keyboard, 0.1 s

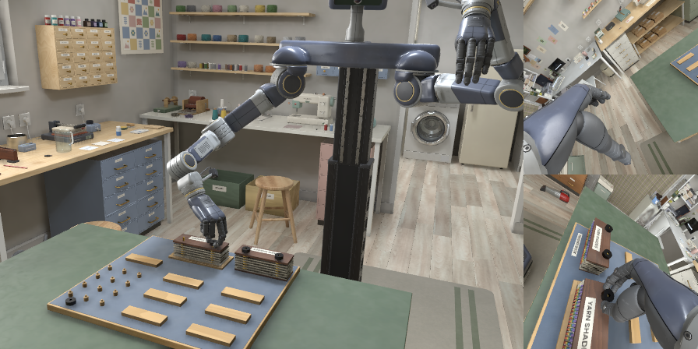R -125 566 1202, 1 100 0, 77 -1 -64, 19, tips 15 30 124, 24 63 126, 6 64 125, -10 40 66, -21 39 60. L 462 70 1059, 0 100 0, 36 0 93, 96, tips 15 12 123, 21 -106 124, 4 -106 125, -13 -107 122, -28 -104 102. Base. Camera 1482, 1 29 96, 100 -3 0

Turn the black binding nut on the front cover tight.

R> e3 x17 thumb 0 3 -1 index 0 -1 0 middle 0 -1 0 ring 0 0 -1 little 0 0 -1
